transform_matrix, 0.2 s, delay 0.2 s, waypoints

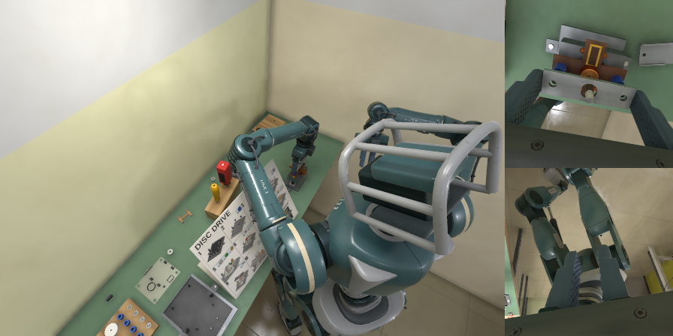R 322 -235 195, -47 18 -87, -36 -93 0, 20. L 453 -18 140, 0 0 -100, 62 -78 0, 91. Base. Camera -100 368 958, 57 -18 -80, -31 -95 -1
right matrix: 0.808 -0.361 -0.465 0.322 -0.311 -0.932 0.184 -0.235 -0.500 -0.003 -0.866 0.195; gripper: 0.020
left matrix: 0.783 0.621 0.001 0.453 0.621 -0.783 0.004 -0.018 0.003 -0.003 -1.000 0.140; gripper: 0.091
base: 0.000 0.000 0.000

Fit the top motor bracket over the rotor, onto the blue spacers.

right matrix: 0.808 -0.362 -0.465 0.321 -0.312 -0.932 0.183 -0.235 -0.500 -0.003 -0.866 0.195
left matrix: 0.790 0.613 0.003 0.453 0.613 -0.790 0.000 -0.018 0.002 0.002 -1.000 0.121; gripper: 0.081
